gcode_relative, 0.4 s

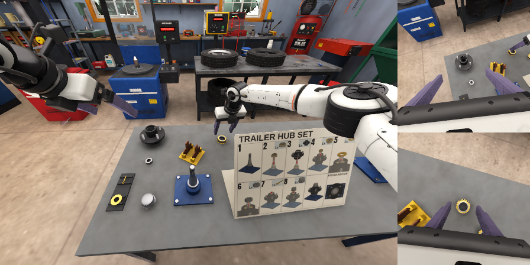R 671 -157 871, 26 4 -97, 14 -99 0, 74. L 522 252 1102, 59 -10 -80, -16 -99 0, 128. Base. Camera 153 -4 1336, 74 -3 -67, -5 -100 0

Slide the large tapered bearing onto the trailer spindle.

T1 G91 G1 X3.0 Y0.6 Z-30.9
